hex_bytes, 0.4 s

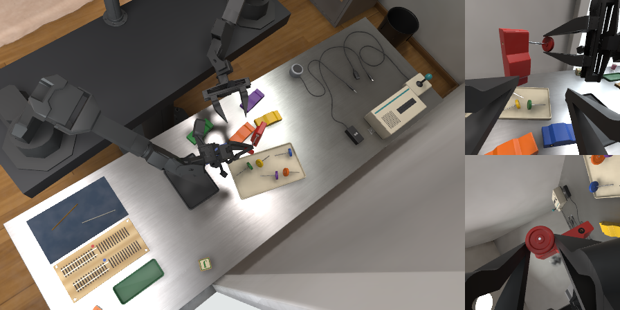R 179 853 343, 93 6 35, -12 98 17, 29. L 150 882 454, 34 18 -92, -93 21 -30, 57. Camera 1057, 15 93 35, 99 -16 0

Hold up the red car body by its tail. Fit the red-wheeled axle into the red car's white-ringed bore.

77771E7E680786986DA0C85079587DB43908853237
